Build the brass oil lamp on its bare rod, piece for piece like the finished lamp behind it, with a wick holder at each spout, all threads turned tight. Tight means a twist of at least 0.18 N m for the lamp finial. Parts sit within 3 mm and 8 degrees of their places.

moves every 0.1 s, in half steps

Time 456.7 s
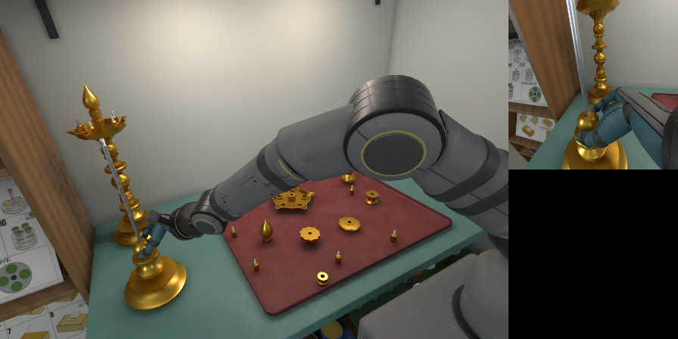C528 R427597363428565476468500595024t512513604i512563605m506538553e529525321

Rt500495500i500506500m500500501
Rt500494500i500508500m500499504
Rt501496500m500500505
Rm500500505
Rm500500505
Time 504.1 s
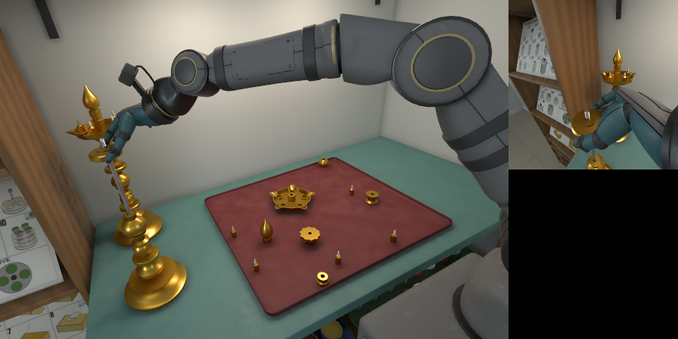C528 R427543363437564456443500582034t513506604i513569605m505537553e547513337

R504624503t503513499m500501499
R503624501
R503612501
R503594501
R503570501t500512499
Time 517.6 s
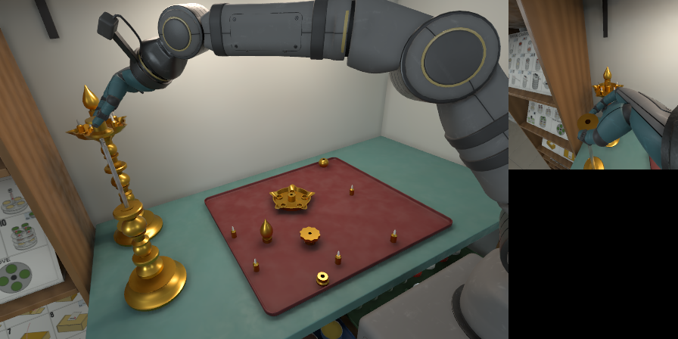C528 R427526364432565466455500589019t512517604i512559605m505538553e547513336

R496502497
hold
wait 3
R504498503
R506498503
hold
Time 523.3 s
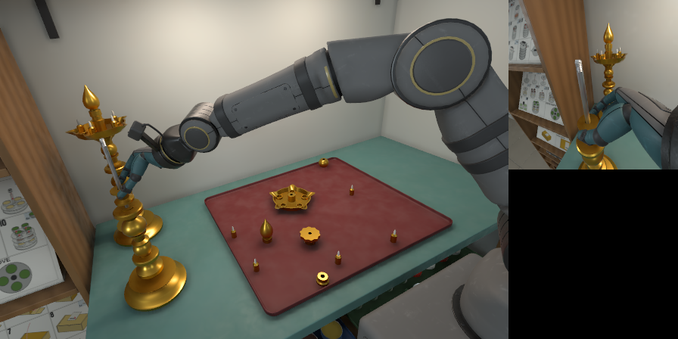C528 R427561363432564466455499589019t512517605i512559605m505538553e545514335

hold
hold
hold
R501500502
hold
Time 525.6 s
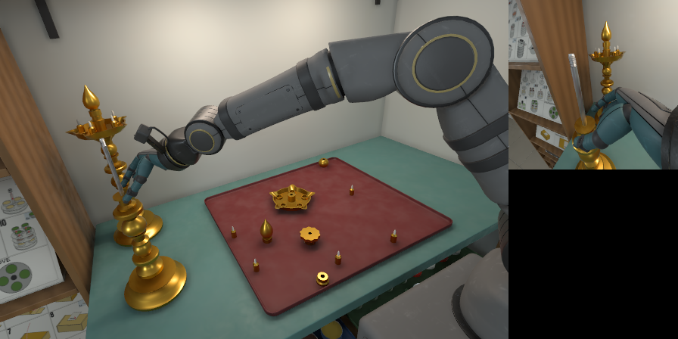C528 R429560365431564466455499589035t512506605i512571605m505537562e547513336

R570448562500508500500
R580470584500516500500
R584494602500526500500
R584516616500534500500
R584528620500540500500
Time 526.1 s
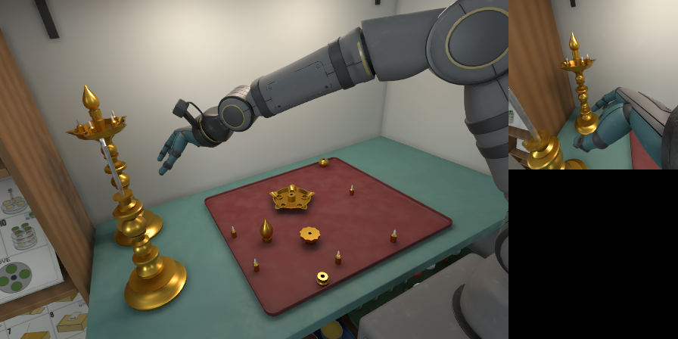C528 R444557382427564476468499595035t512506605i512571605m505537562e556508337

R584532623498542501500
R584534623500542500500
R584534623500542500500
R584534623500540500500
R584534623500540500500
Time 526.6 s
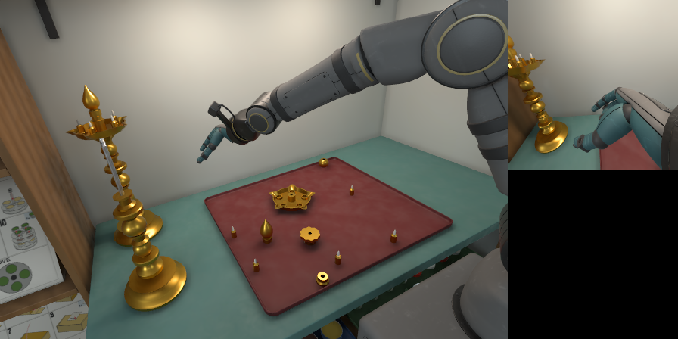C528 R460564406423564496494500600035t512506605i512571605m505537562e555508335

R585534622500540500500
R586536619500540500500
R590536617500540500500
R592540614500540500500
R598540611500540500500
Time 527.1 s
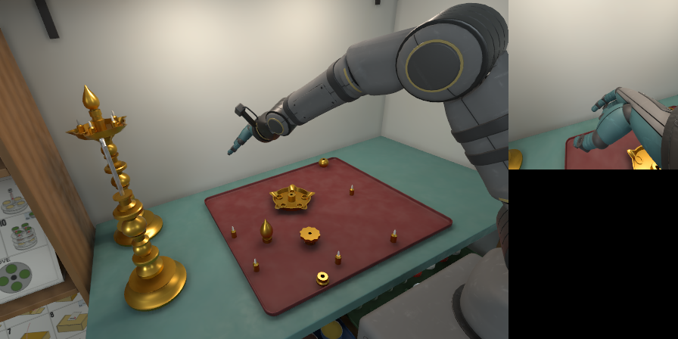C528 R477571429425564516520500598035t512506605i512571605m505537562e551511337

R599542605500538500500
R603544601502538499500
R608546596502538499500
R610548592500538500500
R614548588500538500500
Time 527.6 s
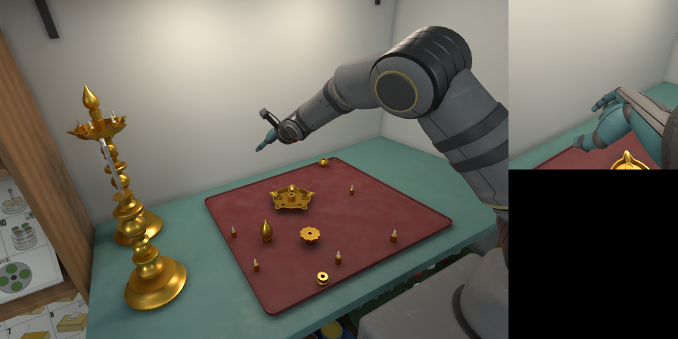C528 R497580448431564534544500590035t512506605i512571605m505537562e545517342

R617552584500536500500
R620552578500536500500
R622554572500536500500
R624554568500536500500
R624556564500534500500
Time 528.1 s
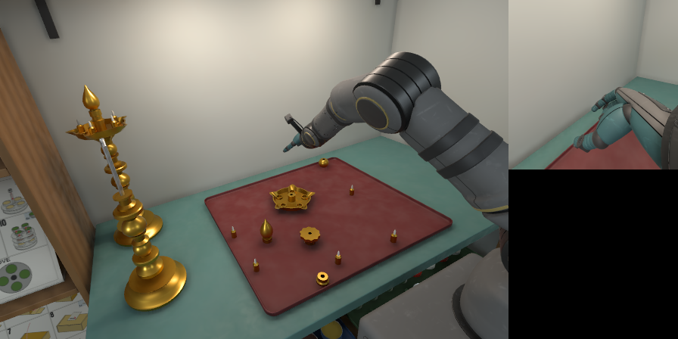C528 R520590463441564549564501577035t512506605i512571605m505537562e543524349

R626556563499534498500
R626556563500534500500
R626556563500534500500
R623558562500532500500
R610564563502528499500
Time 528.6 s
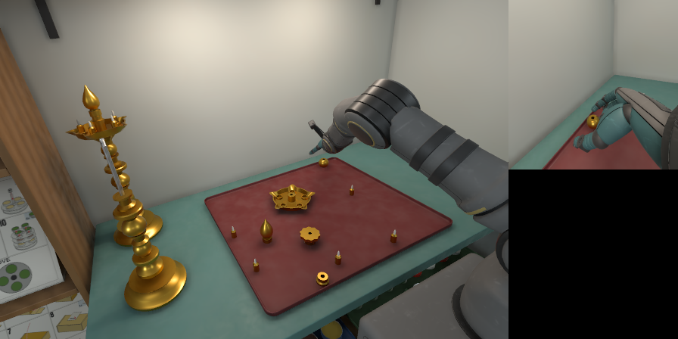C528 R545601475453564560579501561035t512506605i512571605m505537562e543535359

R592574559502522499500
R559574550500516500500
R529568536
R510548522500504500500
R501526511
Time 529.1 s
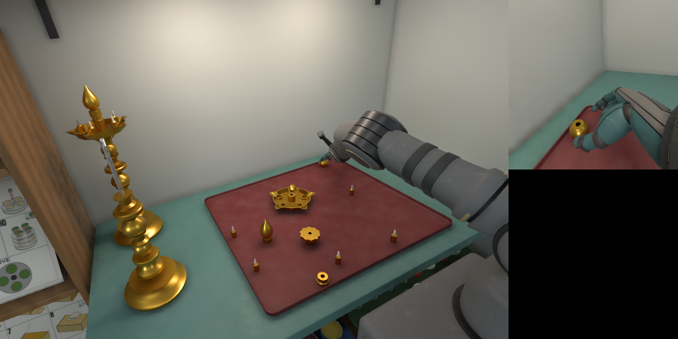C528 R554614483458564564584501554035t512506605i512571605m505537562e545549368

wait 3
R500500500
hold
R500500500
R499500498
hold
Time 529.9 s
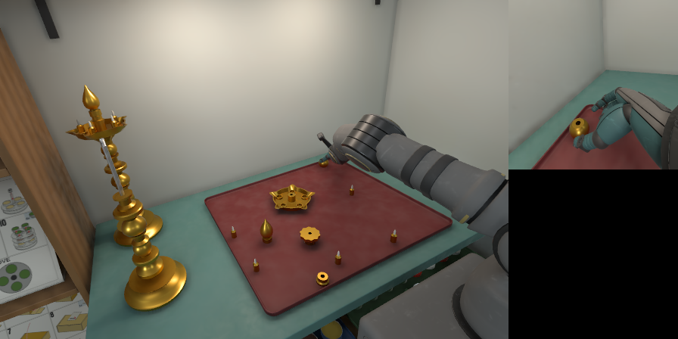C528 R554615483458564564584500554035t512506605i512571605m505537562e545551368

hold
hold
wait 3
R496514514t501501500i501499500
R490530524t501506500i501495500m500500499
R487540530t500501500i500499500m500500501
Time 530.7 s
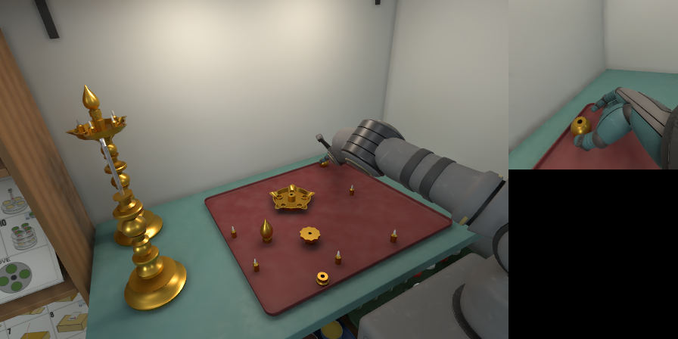C528 R553617485458564564584500554031t513509605i513569605m505537562e545554369

R486540528t500505500i500495500m500499500
R490528519t500499500i500501500m500500501
hold
Ri500503500
hold
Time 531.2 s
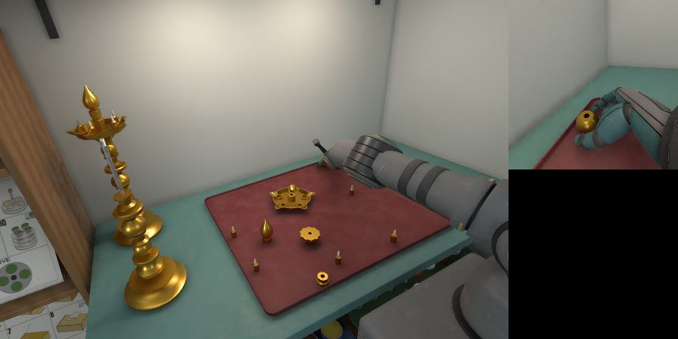C528 R551622488458564564584500554032t513509605i513570605m505537563e547562371

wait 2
Rt500505500i500495500
hold
Rt500505500i500495500
Rt500504500i500495500
Rt500504500i500495500
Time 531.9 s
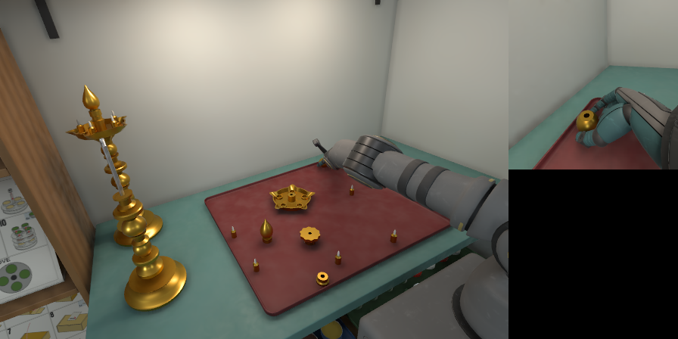C528 R551622488458564564584500554024t513513605i513564606m505537563e547562371

Rt500499500i500495500
Ri500494500
Rt500503499i500497499
Rt500508499i500494499m500500498
Rt500513498i501491498m500500497
R499484498t501512498i502490498
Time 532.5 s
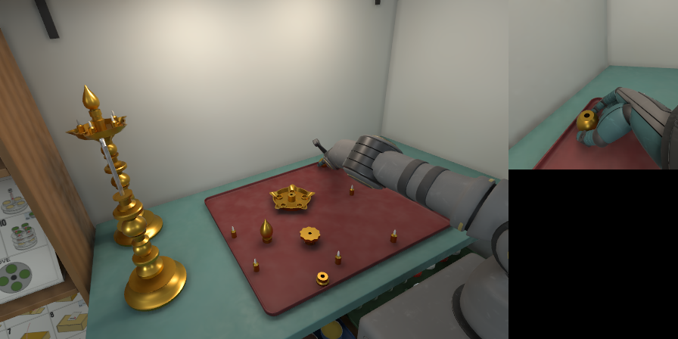C528 R551622488458564564584500554020t513515604i513560605m506537561e547562371

R495460496t501512498i502488497m500500497
R479432487500498500500
R454414470500496500500m500500497
R427410454500492500500i501489497
R403416439500486500500
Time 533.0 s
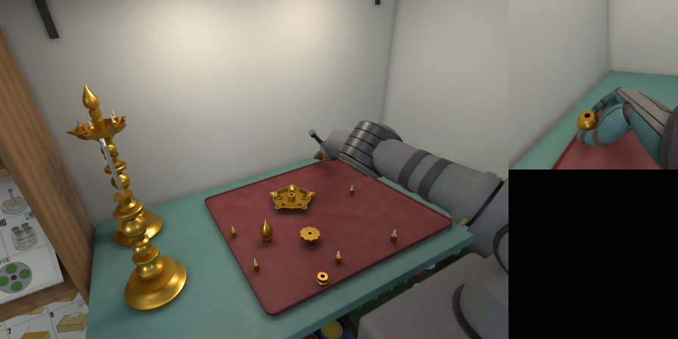C528 R546610485457564564583500556020t512515604i513559605m506537557e543552367

R391424430499482498500m500500498
R383430425499480498500
R382432423500478500500
R381432424500476500500t502512498i501489498m500500498
R381432424500476500500
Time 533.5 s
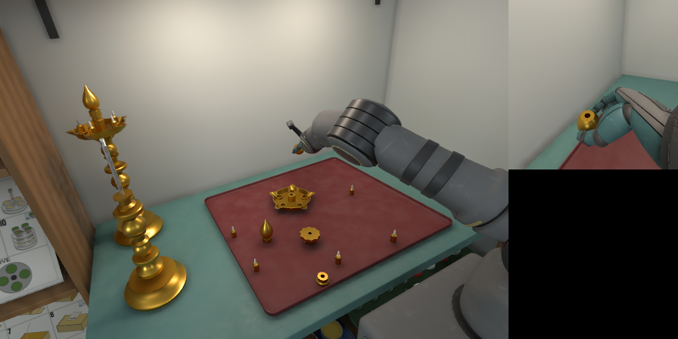C528 R523597471450564558575500566020t512515604i513559605m506537555e535539353

R381432424500476500500
R381432424500474500500
R381432424500474500500
R382432426500472500500
R382432426498472501500
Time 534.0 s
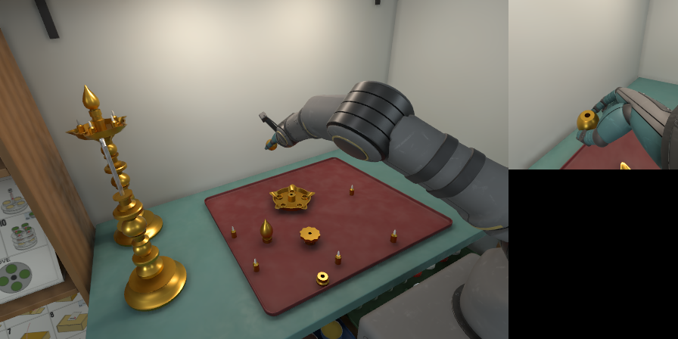C528 R500584457441564549563499578020t513515604i513559605m506537553e532530341

R383430425498470501500
R386430421498470501500
R390428417500468500500
R393428410500468500500
R399426407500466500500
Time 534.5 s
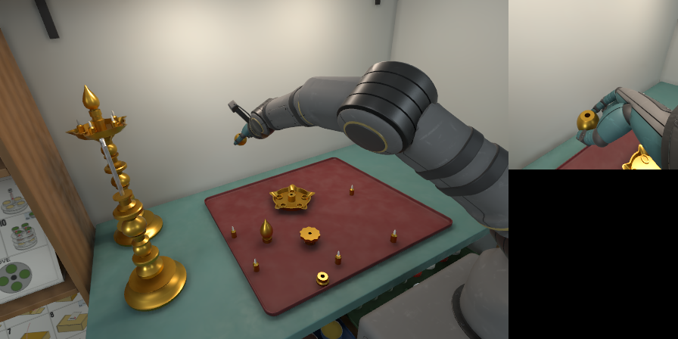C528 R477571441432565536546500589020t513515604i513559605m506537553e533524333

R406426403500466500500
R412424398500464500500
R419422394500462500500
R425420388500462500500
R433420386498460501500
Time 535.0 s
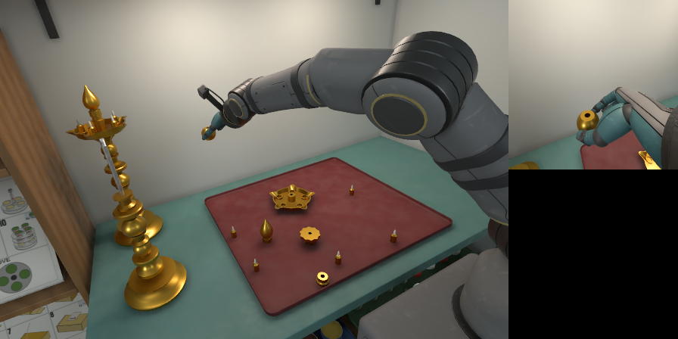C528 R459557421426565519524499597020t513515604i513559605m506537553e538516327

R437420382499460503500
R445420380500458500500
R449420378500458500500
R452420376500458500500
R452420376498458501500
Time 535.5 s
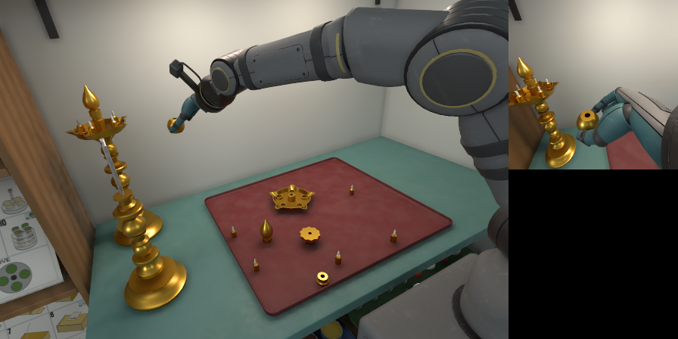C528 R447542397424565499498499600020t513515604i513559605m506537553e547509323

R454422375498456501500
R451426378498458501500
R449436387500462500500
R442452399500472500500
R437472414500480500500
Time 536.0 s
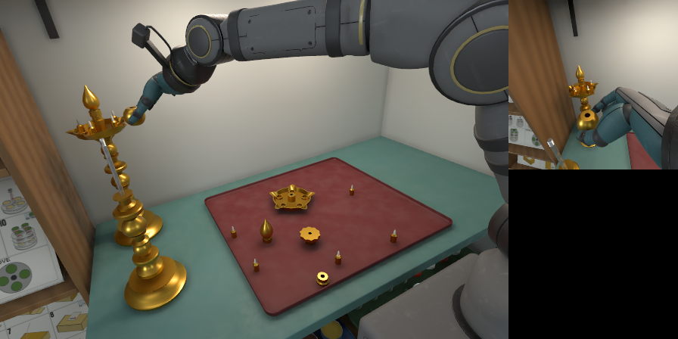C528 R437529374427565479472500596020t513515604i513559605m506537553e549508322

R436490430
R444506449
R461514467
hold
hold
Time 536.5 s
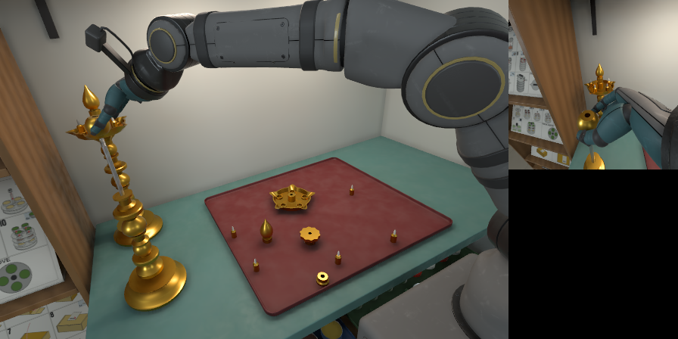C528 R427529363428565476468500595020t513515604i513559605m506537553e543512320

R499500498
hold
Rt500512498m500501499
hold
hold
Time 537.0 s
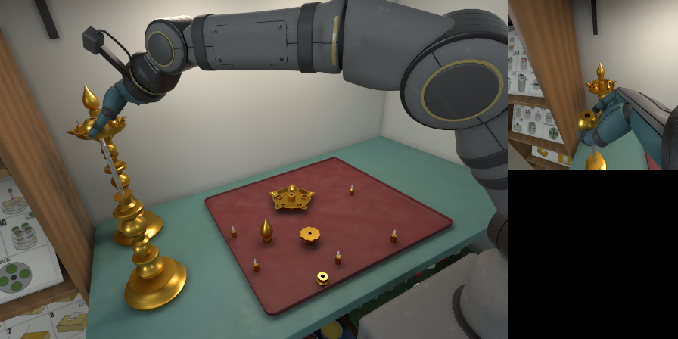C528 R426529363428565476468500595020t513516604i513559605m506538553e542512320

hold
R504498503
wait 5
R502500504
R502504504
R501506502
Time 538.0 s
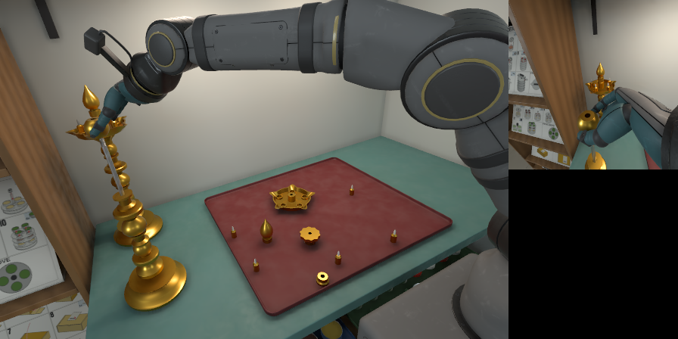C528 R427530363428565476468500595020t512516604i512559605m506538553e542512320

R503508501
R503508501
R504510503
R502512504
R501514502
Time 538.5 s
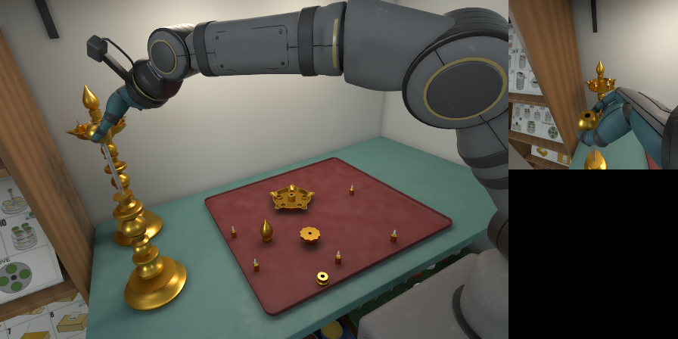C528 R427532363428565476468500595020t512516604i512559605m506538553e543512320

R501514502
R503514501
R503512501t502512498
R503508501
hold
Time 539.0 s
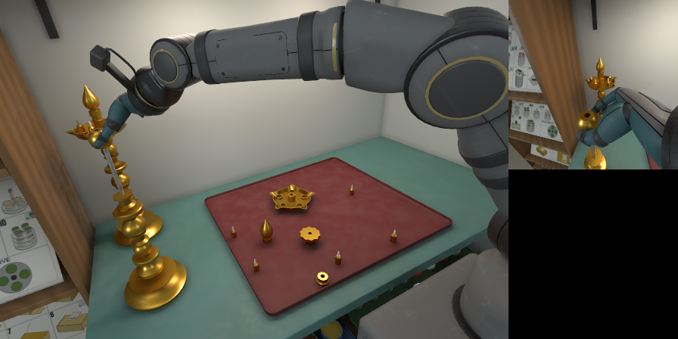C528 R427535363428565476468500595020t512516604i512560605m506538553e543512320

hold
hold
hold
R502524504
R502554504
R501586502
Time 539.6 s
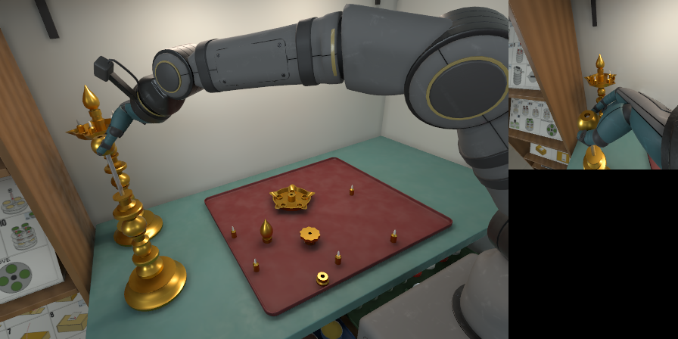C528 R427539363428565476468500595020t512516604i512559605m506538553e543512319

R503604501
R503602501
R503590501
R503568501
R503548501
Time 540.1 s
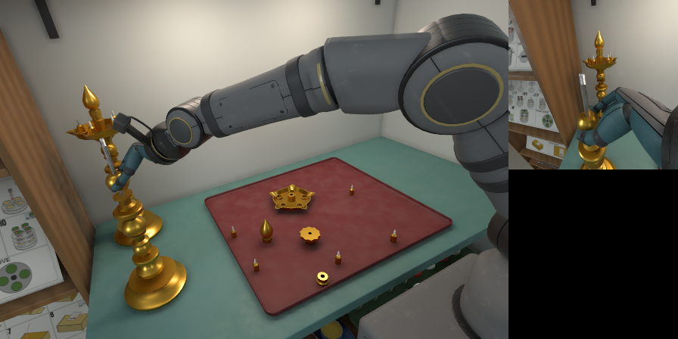C528 R427557363428565476468500595020t512516604i512560605m506538553e541513319

R504528503
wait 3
Rt501509499i501491498
R501498502t500503500i500497500
Rt500499500i500501500
Rt500499500i500501500
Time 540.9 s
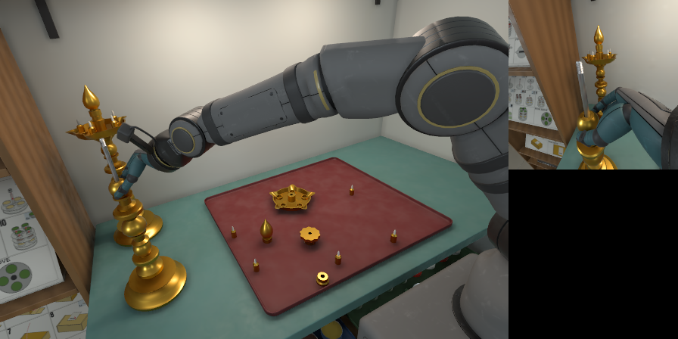C528 R427559363428565476468500595023t512514605i512561606m506538553e541513319

Rt500498500i500502500
Rt500498500i500502500
Rt500495500i500507500m500500501
Rt500490500i500512500m500499505
Rt500486500i500515500
Rt500491500m500500505
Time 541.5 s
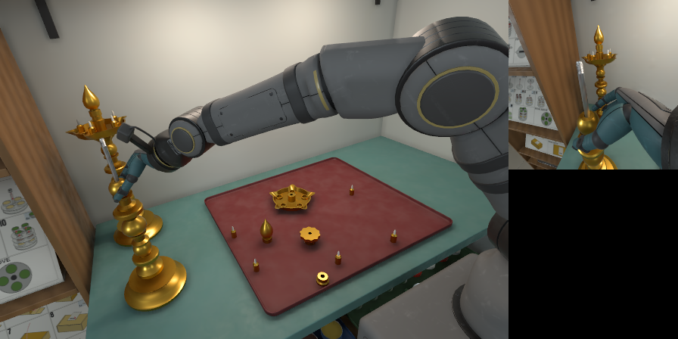C528 R427559363428565476468500595038t512504605i512573606m506537556e541513319

Rm500500505
hold
Rm500499503
hold
R504496503
R517478506
R534456516
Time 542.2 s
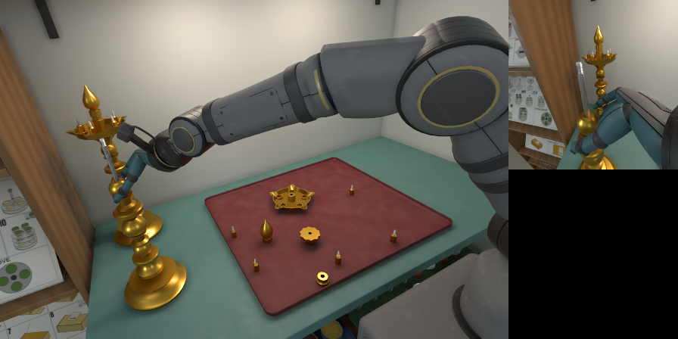C528 R427559363428565476468500595045t512500605i512579606m506536562e541513319

R550432529500498500500
R560416547500496500500
R563406568500490500500
R562402587500486500500
R560400601500482500500
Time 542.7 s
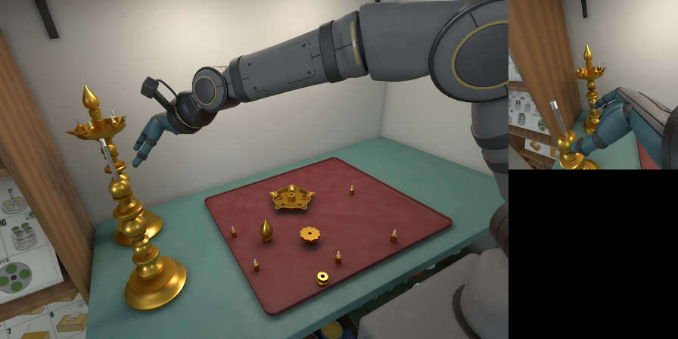C528 R437544372429565473465500594045t512500605i512579606m506536562e551507325

R560400609498480501500
R564404613498480501500
R572416614498480501500
R589442608501480502500
R606474597501480502500
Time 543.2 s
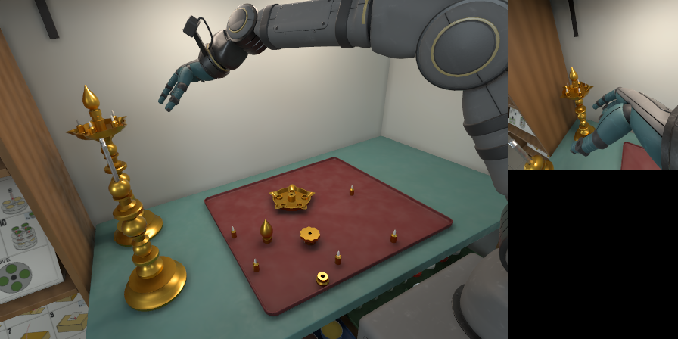C528 R450527393433565464453500588045t512500605i512579606m506536562e555508337

R618516574501480502500
R623554549498482501500
R618584524498482501500
R613602506500482500500
R608610497500482500500
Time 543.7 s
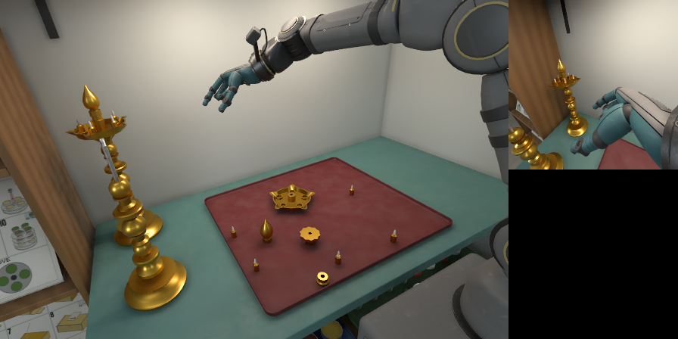C528 R470534402436564457444500583045t512500605i512579606m506536562e566506340

R606614494500484500500
R605614492500484500500
R605616492499486498500
R606614490499486498500
R606616490499486498500
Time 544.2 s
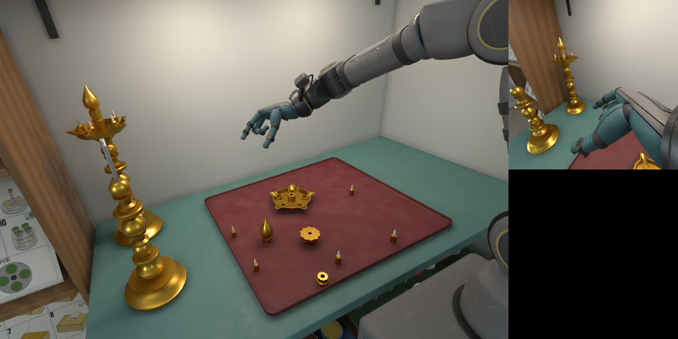C528 R493559400441564450435500576045t512500605i512579606m506536562e572504339

R606616490500488500500
R604616490500488500500
R604616490500490500500
R603616491500490500500
R594620489499492498500
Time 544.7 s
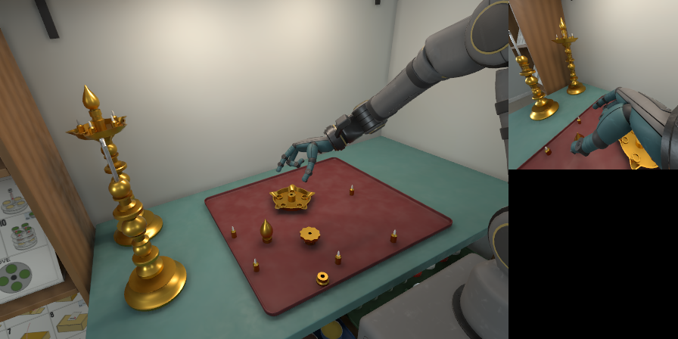C528 R513581398445564446430499571045t512500605i512579606m506536562e576507346

R582624487499492498500
R559626483
R539624483500494500500
R518608483
R504588486
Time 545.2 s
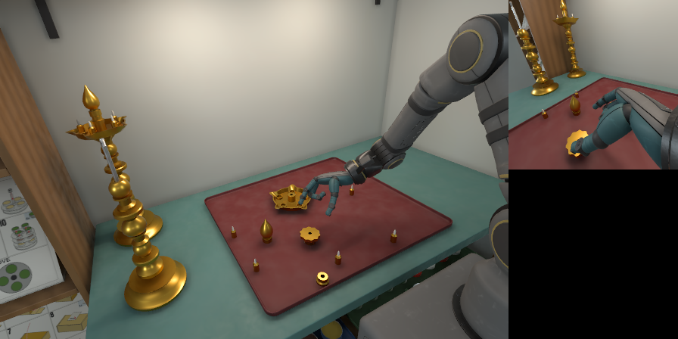C528 R524605395447564444427500568045t512500605i512579606m506536562e579515358

R499556489
hold
hold
hold
hold
hold
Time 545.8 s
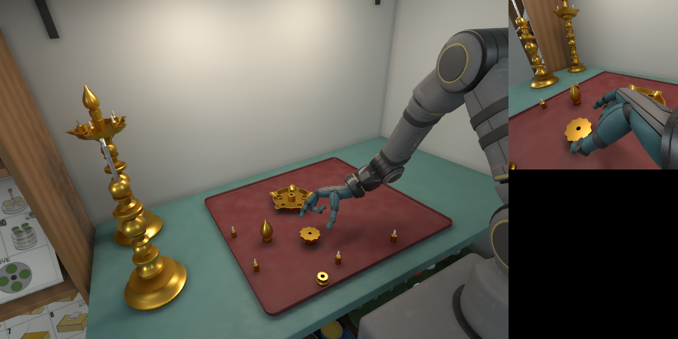C528 R524612393448564444427500568045t512500605i512579606m506536562e578519362

hold
hold
R498500501
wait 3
R500500500
hold
hold
R492516490
R485532481499502498500t501505500i501496500m500500499
R478542476t500501500i501500500m500501500
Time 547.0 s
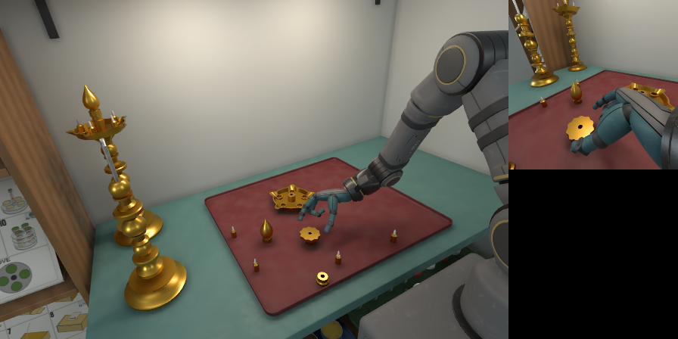C528 R523615392448564444427500568042t513502605i513577606m506536562e578519363

R478540476t500502500i500499500
R484528484t500506500i500494500m500500499
Rt500501500i500499500m500500501
Rt500505500i500496500m500500499
R499502498t500496500i500504500m500500501
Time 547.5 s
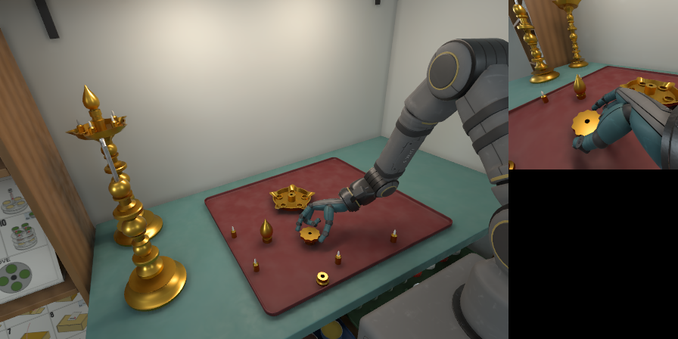C528 R520619389448564444427501568037t513506605i513574606m506537562e577522365

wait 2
Rt500501500i500499500
Rt500503500i500497500
hold
Rt500503500i500498500
Ri500497500
Rt500502500
Rt500502500
Rt500503500i500497500
hold
